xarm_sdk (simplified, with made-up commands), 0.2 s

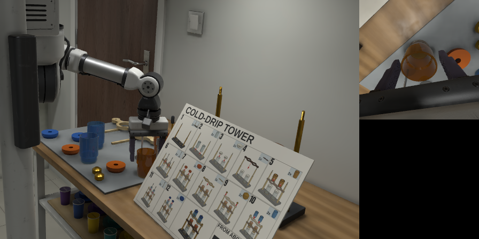R 633 15 69, 0 0 -100, -77 63 0, 75. Base. Camera -218 -710 548, 77 56 -30, 60 -79 8
arm.set_servo_cartesian([632.9, 14.7, 69.3, 180.0, -0.1, -129.2])
arm.set_gripper_position(578)
base.move(0.0, 0.0, 0.0)

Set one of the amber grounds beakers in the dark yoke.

arm.set_servo_cartesian([633.1, 14.7, 69.3, 180.1, 0.0, -129.2])
arm.set_gripper_position(393)
